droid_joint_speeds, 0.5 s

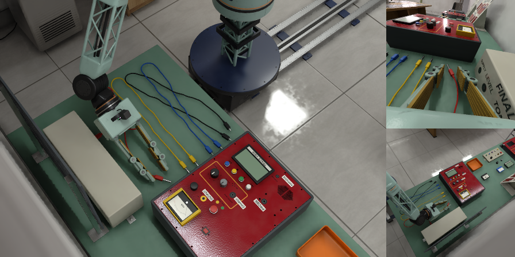R joints -15 66 81 80 58 38, 881 522 34, -6 85 -53, 100 7 0, 44. Torso joints 156. Base. Camera 1180 1069 1356, -32 -39 -87, -78 63 1

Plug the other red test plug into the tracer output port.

[0.00, 0.02, -0.01, 0.00, 0.00, 0.00, 0.98, 0.000, 0.000, 0.000, 0.000]
